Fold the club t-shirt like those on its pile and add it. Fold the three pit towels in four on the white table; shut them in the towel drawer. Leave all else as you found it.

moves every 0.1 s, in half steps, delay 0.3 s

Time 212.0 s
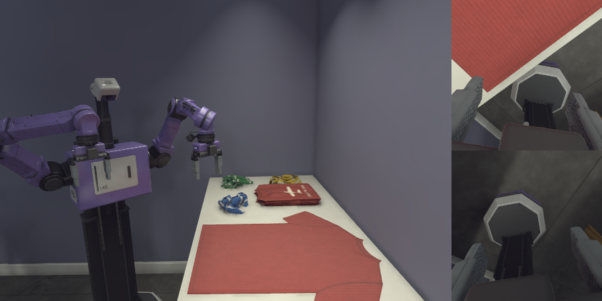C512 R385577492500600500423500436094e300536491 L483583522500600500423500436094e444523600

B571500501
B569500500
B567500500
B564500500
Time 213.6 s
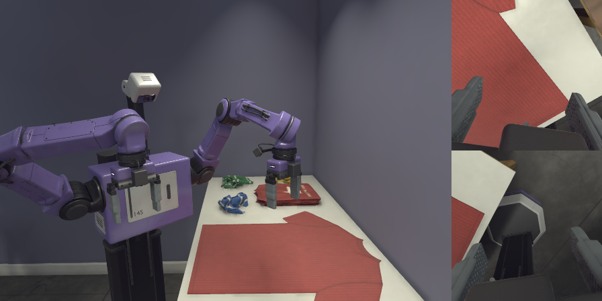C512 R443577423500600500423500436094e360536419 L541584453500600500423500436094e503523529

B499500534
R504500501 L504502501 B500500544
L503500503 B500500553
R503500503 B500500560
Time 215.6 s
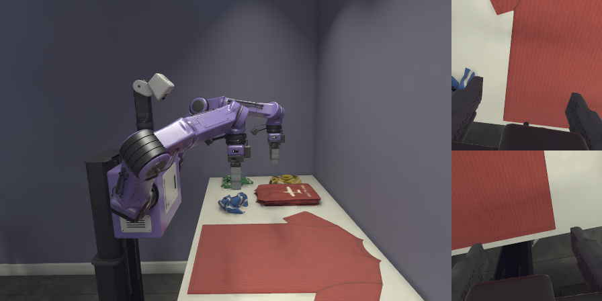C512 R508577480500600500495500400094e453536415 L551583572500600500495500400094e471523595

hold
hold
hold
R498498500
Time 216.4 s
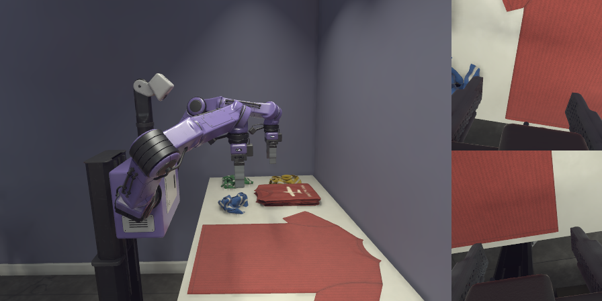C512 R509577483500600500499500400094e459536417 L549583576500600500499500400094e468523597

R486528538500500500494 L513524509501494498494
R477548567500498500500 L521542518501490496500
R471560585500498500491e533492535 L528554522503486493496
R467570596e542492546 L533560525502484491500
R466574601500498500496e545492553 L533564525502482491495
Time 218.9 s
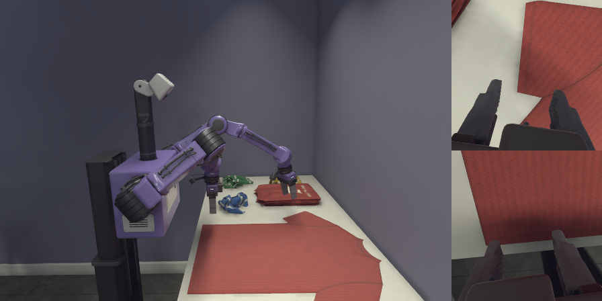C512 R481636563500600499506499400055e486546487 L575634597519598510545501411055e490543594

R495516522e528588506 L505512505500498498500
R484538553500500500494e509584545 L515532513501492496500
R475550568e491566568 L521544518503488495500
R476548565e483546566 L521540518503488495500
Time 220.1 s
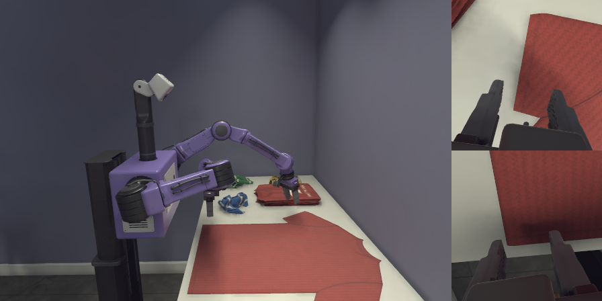C512 R477645575500600500506500400049e493573495 L579642599522597514551500414051e493549593

hold
hold
R500502500 L500502500
R500510500 L506512501
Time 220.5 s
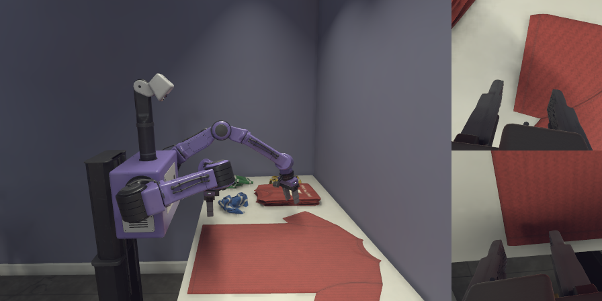C512 R477645575500600500507500400049e493573495 L579642600523597513551500414051e493549593

R500524500 L516526500
R500540500 L527544500
R500552502e500528508 L535558500
R501558504e500536508 L539568499
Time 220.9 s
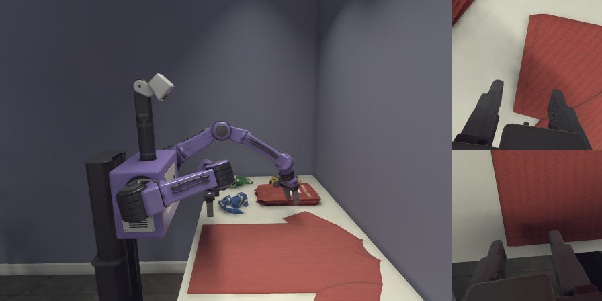C512 R477645575500600500507500400049e493573495 L579642599523596513551500414051e493549593

R499560504e499536506 L541568499500500500500
R499550502e499528504 L534556498
R498536500e499522504 L524542498500500500500
R498524500 L514526499
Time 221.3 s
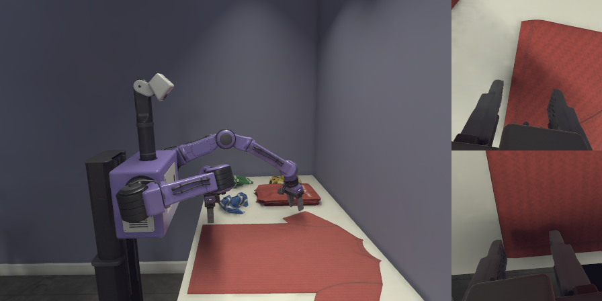C512 R477654576500600500507500400049e493577496 L585653599522597513551500414051e498559592

R500516500 L506518499
R500514500 L502512500
R500512500 L500512500
R498512500 L500512500
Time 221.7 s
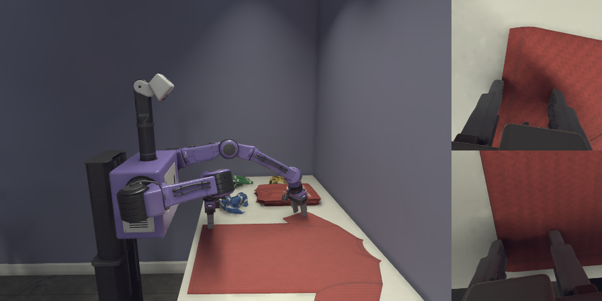C512 R477660576500600500507500400049e493581497 L589659599522597513551500414051e501571592

R498510500 L500512500
R500508500
L500504500500500500497
L500504500500500500508
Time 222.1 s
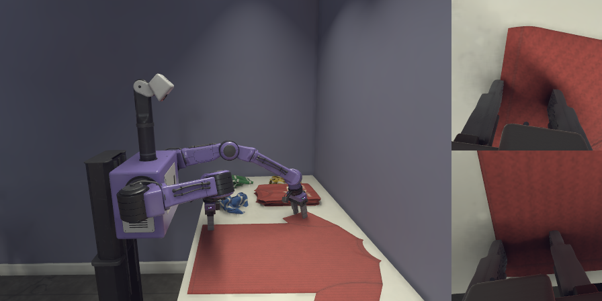C512 R477663576500600500507500400049e493583497 L590662599522597513551500414051e501572591

hold
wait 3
R501502496500502500492 L501502498500500500493
R500502492500502500490 L503502493500500500490
R502502489500500500490 L504504491500500500492
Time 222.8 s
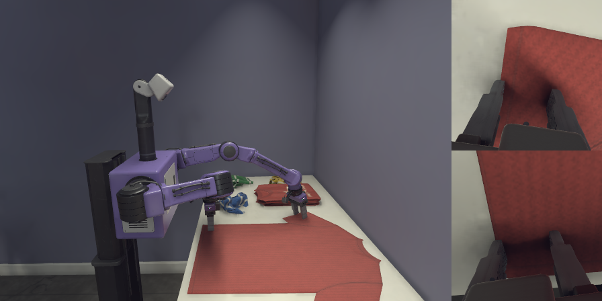C512 R477663576500600500507500400049e492583498 L590662599522597513551500414049e502573591

R502502489 L506504490500500500490
R502502489 L506502490
R502502489 L506502490500500500490
R502502489500500500490 L506504490500500500490
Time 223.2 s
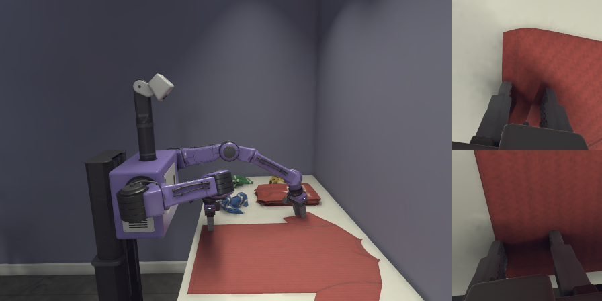C512 R477663575500600500506500400049e493582497 L590662599522597513551500414034e502573591

R501502487500500500490 L506504490500500500494
R501502487500500500490 L506504490
R501502487500500502490 L506504490500500500494
R502504489500500502490 L508504490
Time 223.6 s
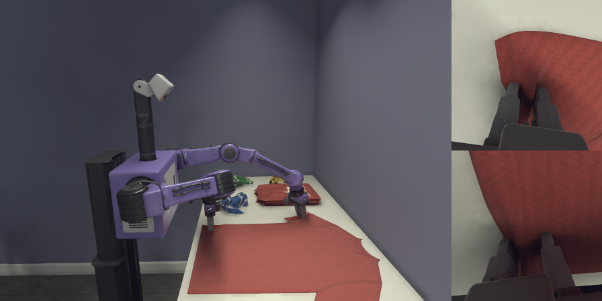C512 R477663573500600500507500400029e493582496 L591662597522597514551500414014e502575590

R504502489500500500490 L506504490
R502502491500500500494 L506504492
R503504493500500500495
hold
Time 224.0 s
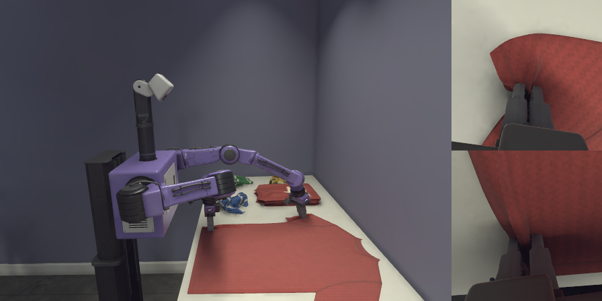C512 R477663572500600500507500400012e494581494 L592662595522597514551500414007e502577589

hold
hold
R501502498500500500490
R501498496e503506495 L501494496
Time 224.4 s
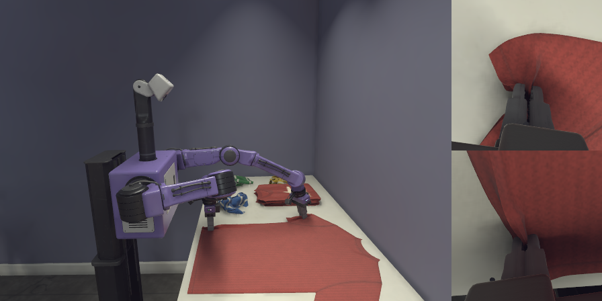C512 R477663571500600500507500400004e495581493 L592662595522597514551500414007e502578588

R501490496500502500500 L498476492500504500500
R500480492 L498452484500510500500
R499468488500504500500 L494428475500514498500
R498460484500504500500 L493414461500518498500
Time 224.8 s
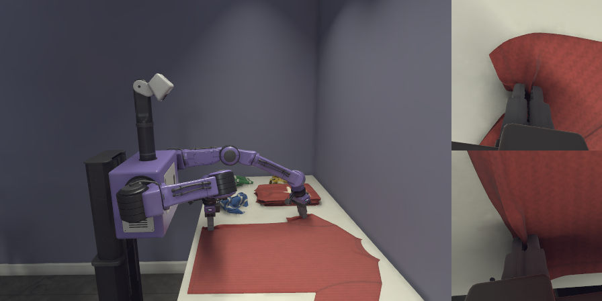C512 R477663570500600500507500400003e495581493 L592662594522597514551500414007e502578588

R497460478500504500500 L492412448500520498500
R498464476500504500500e507476476 L493420438501522498495
R499468471500504500500e508480471 L496430431501526498500
R498472467498504500500e509482467 L496438421501530498500
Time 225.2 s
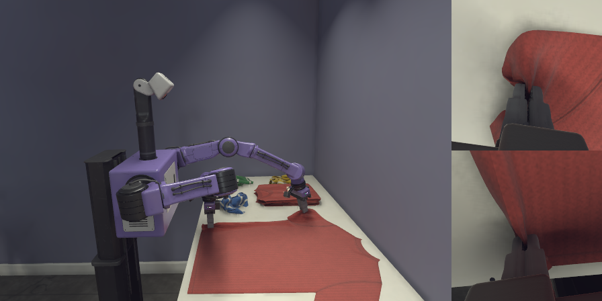C512 R477658568500600500505500400003e496578491 L592650590524596512544500410006e501567588

R498474466500506500500 L496446415501534496500
R497478464 L497454408501536494500
R497482464500504500500 L497462402501534494500
R499486461498504500500 L499468400501532494500
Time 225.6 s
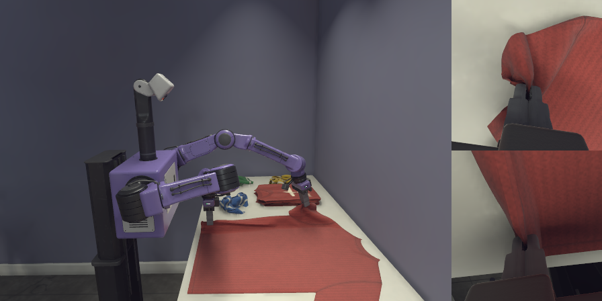C512 R477652564500600500502500400003e497574486 L591639578527596508530500405004e498558585

R499490461498504500500 L498474398501530496500
R500492465498504500500e505492470 L499478408501528496500
R499494471 L499484426499522496500
R500496482500502500500 L499490451500514498500
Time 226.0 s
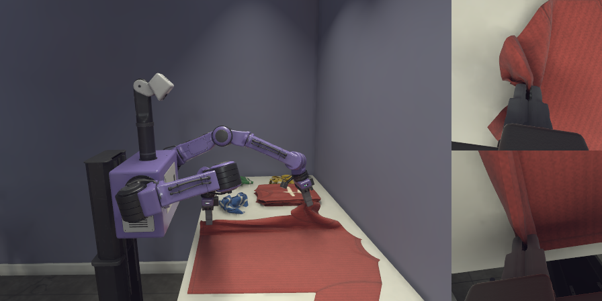C512 R477649557500600500500500400003e498571480 L591632562532595503511500401004e496554580

L500496475
hold
L500500498
hold
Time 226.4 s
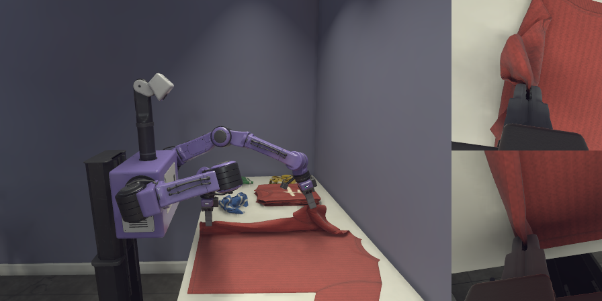C512 R477648553500600500498500400003e499569476 L590630550534594500499500400004e495554575

hold
hold
hold
hold
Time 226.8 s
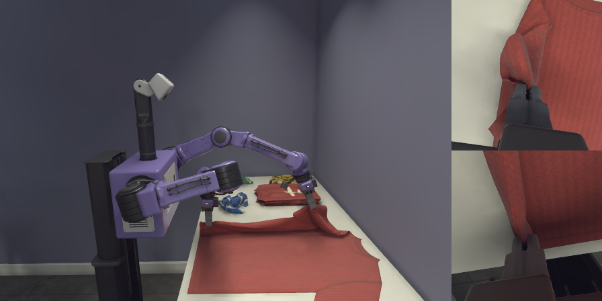C512 R477648553500600500498500400003e499569475 L590630549534594500499500400004e495554575

hold
hold
hold
hold
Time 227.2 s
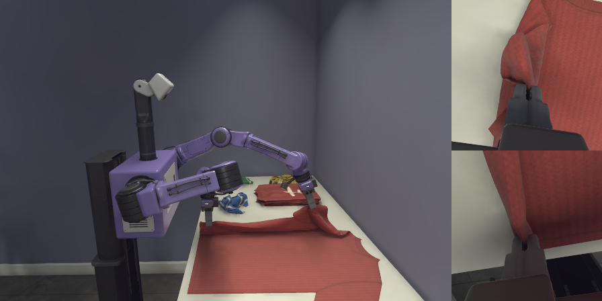C512 R477648553500600500498500400003e499569475 L590630549534594500499500400004e495554575

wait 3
R499502494504500501500 L500506484503504497500
R499504486508500500500 L500512465505506497500
R498506476515500501500 L498522441511510493500
R499510469518500500500 L498530424512514491500
R498512467522500499500 L498538414516516490500
R498514467524500498500e506530421 L498544414516516490500e502550446
R498516467525500500500 L497548417516516490500e503558454
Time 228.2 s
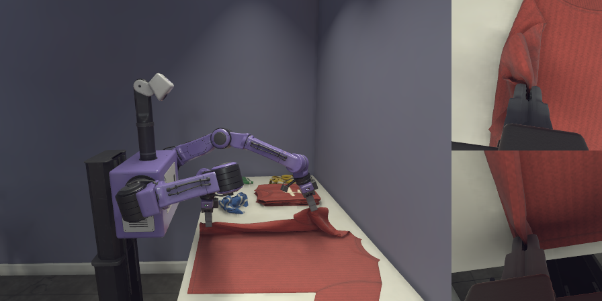C512 R477649551500600504498504400003e499570472 L590631545535594501496503400004e495555571

R498518467525500500500 L497554420516518490500e505566462
R499522469527500500500 L498558424518518488500e505574462
R499524471527500500500 L499564426518520488500e501586463
R497526472527500500500 L498568433516520488500e497596462
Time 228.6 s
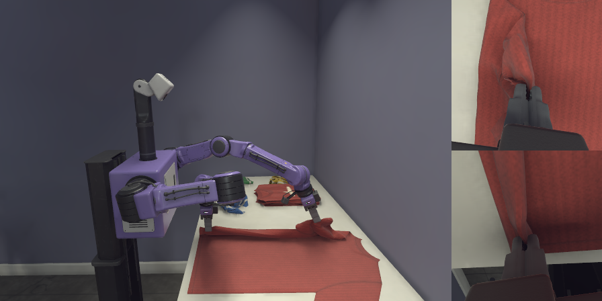C512 R477651546501598517498517402003e501574459 L590638531540591506487513402004e495563562

R498526474527500500500e487538444 L499570436516520488500e490614465
R497522480522500499500e481538437 L498560449512516491500e487614470
R499514486516500500500e485530452 L499542471508510492500e484594475
L501528496e488560484
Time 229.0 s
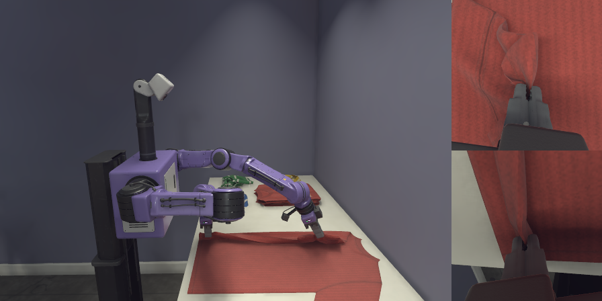C512 R477654541500595530498530405003e499582445 L590647520546588510479522405004e496577556

R499504496 L504514509503500497500e494528491
R500502500502500500500 Le499512496
hold
hold
